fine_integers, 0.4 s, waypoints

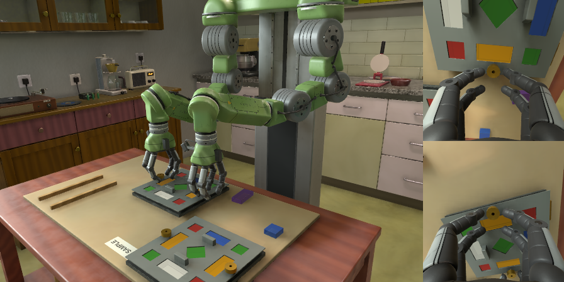R 472 -131 52, 0 0 -100, -97 24 0, 31, tips 19 -23 146, 18 24 146, -18 23 147, -18 -23 146. L 468 66 53, 0 0 -100, -100 -5 0, 31, tips 19 24 147, 18 -23 146, -18 -23 146, -18 23 147. Base. Camera 1101 660 480, -71 -64 -30, -66 75 -3
47236,-13066,5229,19310,-24751,19,3113,1863,-2315,14637,1842,2397,14628,-1842,2316,14669,-1842,-2316,14635,46789,6618,5289,-22802,21591,-54,3080,1865,2366,14669,1842,-2314,14634,-1842,-2325,14648,-1842,2300,14660,0,0,0

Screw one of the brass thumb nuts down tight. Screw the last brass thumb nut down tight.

45612,-13404,5031,28408,-13370,25,2905,1863,-2298,14634,1842,2197,14628,-1842,2216,14669,-1842,-2305,14592,45332,5746,5076,-30113,8839,-2,3097,1865,2357,14670,1842,-2294,14626,-1842,-2287,14656,-1842,2278,14664,15,18,2
